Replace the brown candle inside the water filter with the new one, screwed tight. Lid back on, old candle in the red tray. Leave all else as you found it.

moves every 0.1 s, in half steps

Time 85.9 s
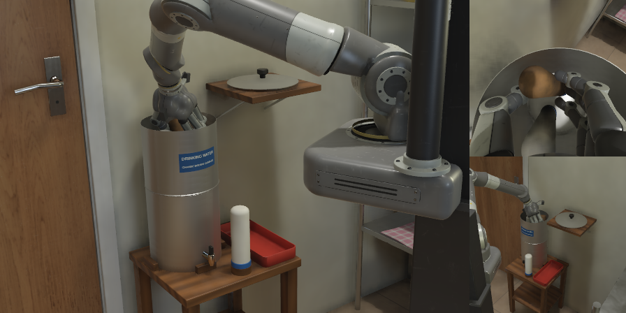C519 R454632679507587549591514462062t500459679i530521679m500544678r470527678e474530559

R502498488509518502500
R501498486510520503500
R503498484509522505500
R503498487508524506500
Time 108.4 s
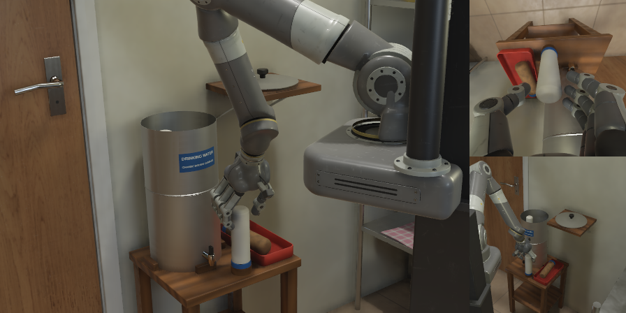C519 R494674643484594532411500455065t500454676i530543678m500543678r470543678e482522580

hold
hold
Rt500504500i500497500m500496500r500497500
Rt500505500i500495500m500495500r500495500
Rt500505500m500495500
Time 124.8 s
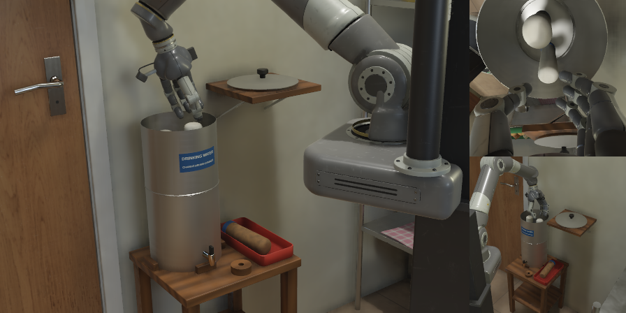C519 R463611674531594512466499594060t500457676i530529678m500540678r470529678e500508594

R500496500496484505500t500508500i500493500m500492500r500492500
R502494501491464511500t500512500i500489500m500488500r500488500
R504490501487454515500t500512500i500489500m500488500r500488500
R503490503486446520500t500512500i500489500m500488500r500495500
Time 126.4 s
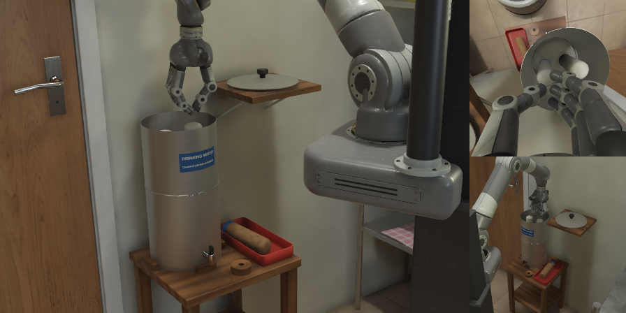C519 R463608675496600498408496460005t500485675i530513678m500514678r470512677e527499609

R500512500500438500500
R502514501500438500500
R500514500500438500500
R500516500500442500500
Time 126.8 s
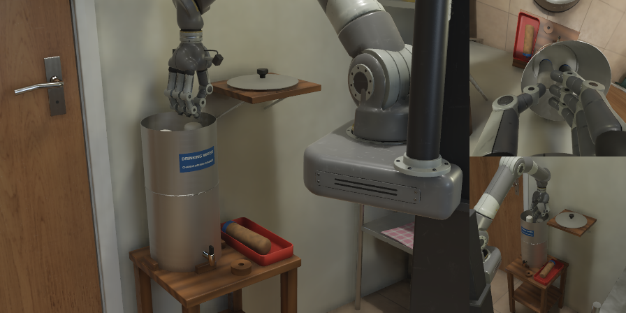C519 R463611675497600497438495422006t500484676i530513678m500513678r470513678e528501613

R500514500500450500500
R500510500500462500500
R501504498500480500500
R500502497500494500500
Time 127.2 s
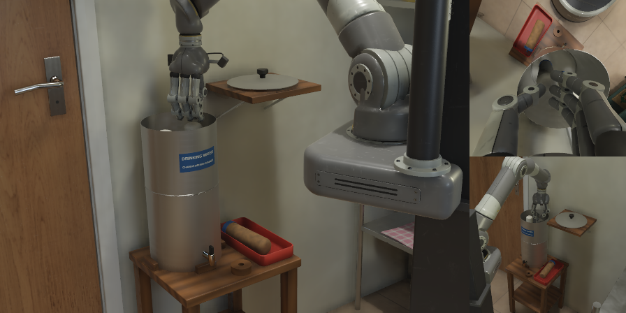C519 R463614674498600496463495407006t500484676i530513678m500513678r470513678e529503615

R500500500
hold
hold
hold
R500510500
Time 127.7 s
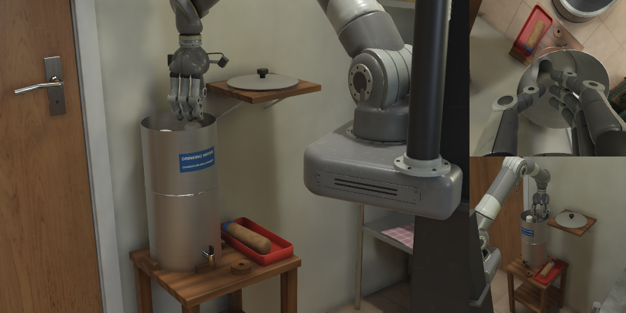C519 R463614675498600496463495407006t500484676i530513678m500513678r470513678e529503615

R500520500
R500526500
R500526500500504500500
R498526499500522500500
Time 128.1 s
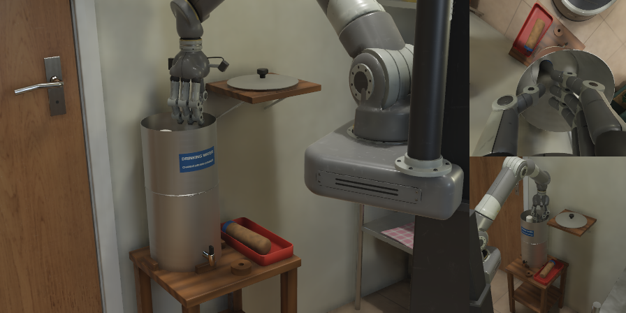C519 R463616675498600497459496409006t500484675i530513678m500514677r470513678e528504616

R498526499498546499500m500500501
R498526499498572499500t500501500
R498526499498592499500t500504499i500498500m500499500r500498500
R498526499498602499500
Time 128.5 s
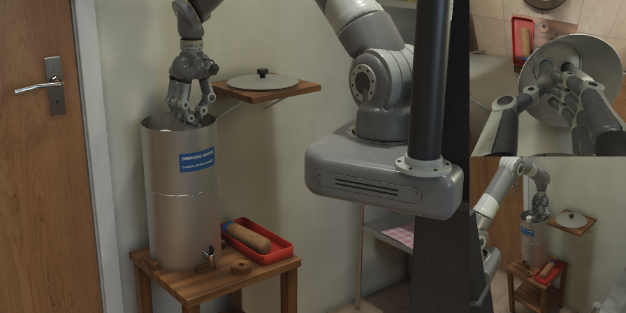C519 R464616675497600498416496447006t500484675i530513678m500514677r470513678e526503613

R497526500499602502500
R497526500499602502500
R496526499499602502500
R494526498500602500500
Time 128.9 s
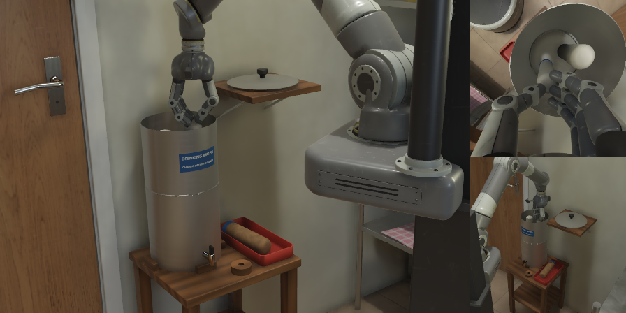C519 R464617675496600502402496522004t500485675i530511678m500513676r470511678e521501608

R496526499500602500500
R494526501499604502500
R494526501499608502500
R494526501502608501500
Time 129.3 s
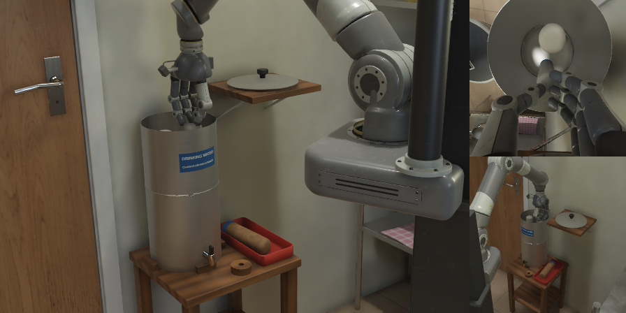C519 R464617675499600503448497585004t500484675i530511678m500512676r470511678e515501602

R493526502502606501500
R495526503502608501500
R496526505503608500500
R496526505503608500500
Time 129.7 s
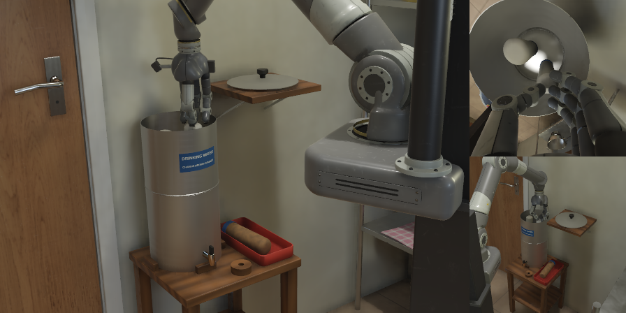C519 R464617674501600503527497596004t500484675i530511678m500511676r470511678e507503597

R498526506503608500500
R499524507504608498500
R501524506503608497500
R502524507503608497500
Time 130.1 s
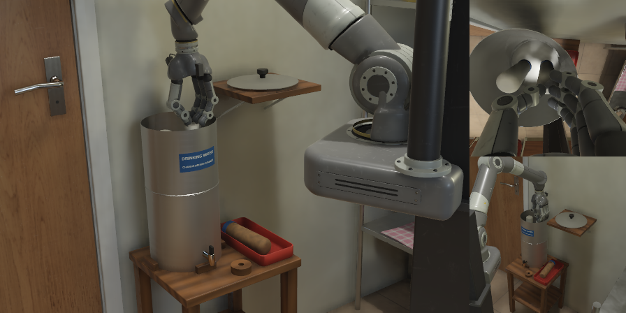C519 R463617674503600501589497546004t500485675i530511678m500512676r470511678e500507593

R503524505501608498500
R505524504500608497500
R505524504500608497500
R506524502501594496500
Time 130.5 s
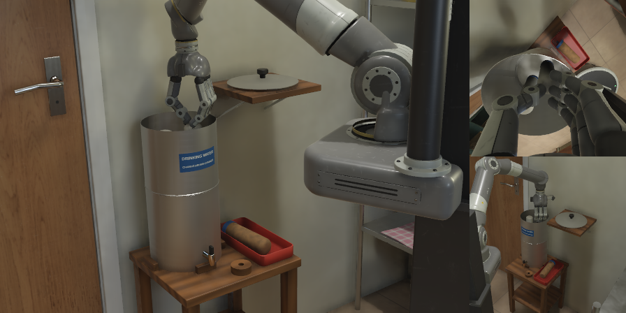C519 R463617674502600499595497468003t500485675i530511678m500512676r470511678e494512589

R506524502498570496500
R506512502498544496500
R506492499
R506484499500490497500
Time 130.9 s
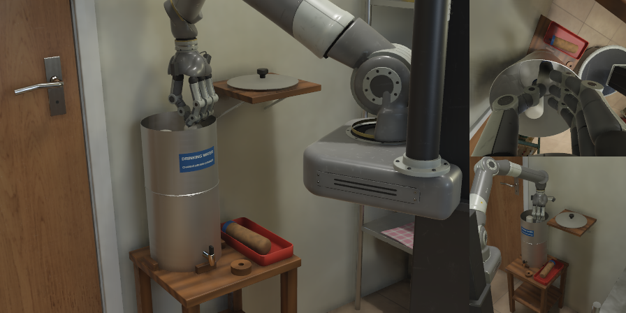C519 R463616675504600498583496445003t500486675i530511678m500513677r470511678e491514588

R504484501500466500500t500499501i500502501m500501502r500502501
R502490501500436500500i500502500m500501501
R500498500498410499500r500502500
R498500499500398500500i500501500
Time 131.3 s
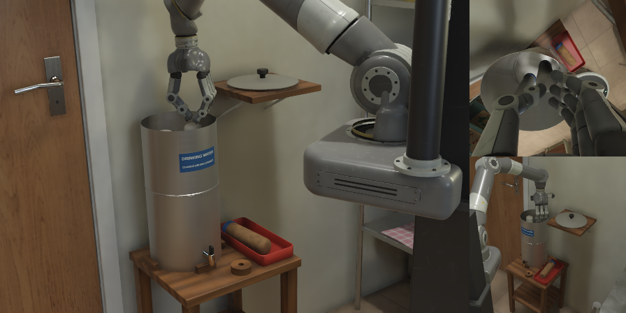C519 R464614675505600500600495497005t500485676i530513678m500513678r470513678e495510589

R500500500500394500500
R500498500500394500500
R499500502500394500500
R500500500500394500500
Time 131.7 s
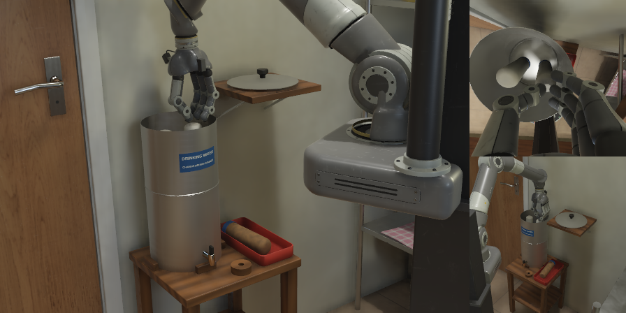C519 R464614675504600503570495571005t500485676i530513678m500514678r470513678e502505592

R500500500500394500500
R500500500500394500500
R500500500500396500500
R500500500499394502500
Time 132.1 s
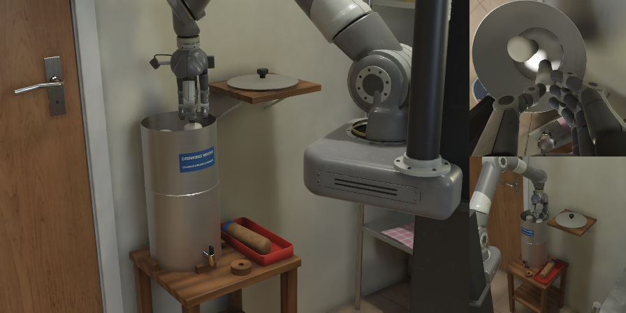C519 R463614675500600505496495600005t500485676i530513678m500514678r470513678e509501596

R500500500499394502500
R500500500500396500500
R500500500500398500500
R500500500500400500500
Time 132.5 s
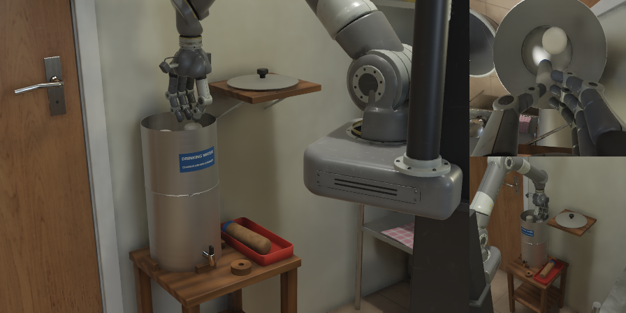C519 R463614675497600503425495566005t500485676i530513678m500514678r470513678e516499601

R500500500500400500500
R500500500500400500500
R500500500498398499500
R500500500498398499500
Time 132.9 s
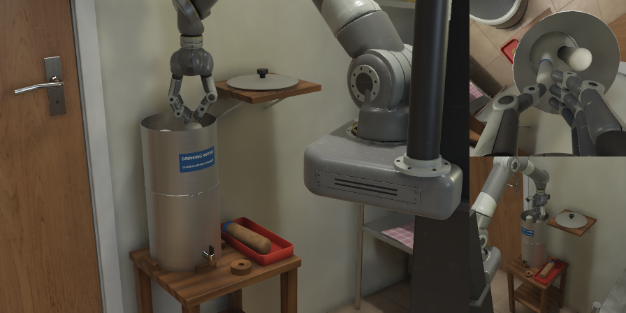C519 R463614675496600500400496493005t500485676i530513678m500514678r470513678e522500607

R498500499499400502500
R501500498499400502500
R501500498500400500500
R500502500500404500500
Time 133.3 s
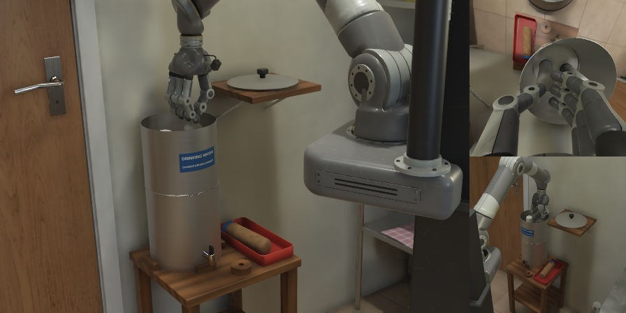C519 R463614674497600497433496426005t500485676i530513678m500514678r470513678e527501612

R500502500500422500500
R500500500500444500500
R500500500500472500500
R500500500500492500500
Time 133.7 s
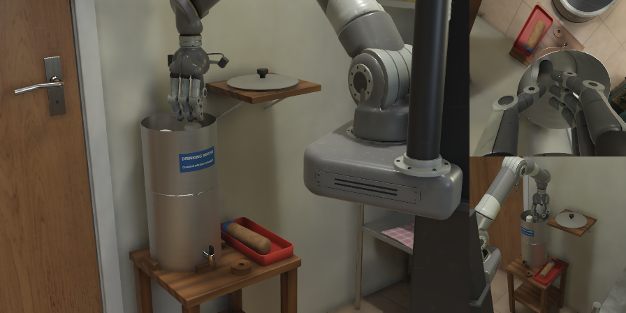C519 R463614675498600496463496407005t500485676i530513678m500514678r470513678e529503615

hold
hold
R498510499
R498520499
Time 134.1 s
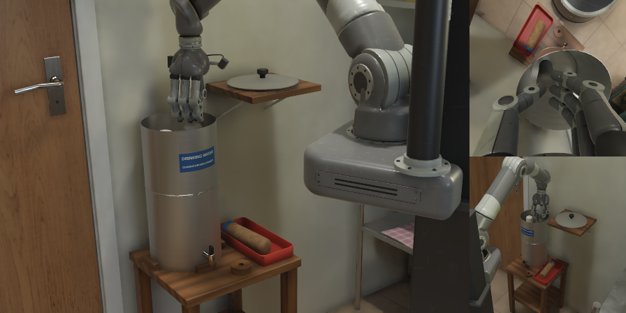C519 R463615674498600496463496407005t500485676i530513678m500514678r470513678e528503615

R500528500
R500528500500504500500
R501526498498522499500
R500526497498546499500
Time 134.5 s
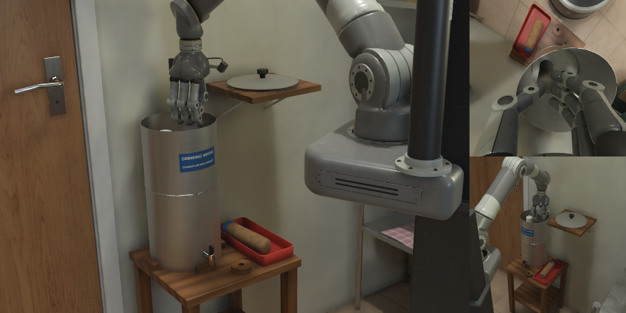C519 R463617675498600497452496412007t500484676i530513678m500514677r470513678e528504615

R500526497498574499500
R498526499497594500500m500499502
R498526499497600500500
R498526499500602500500
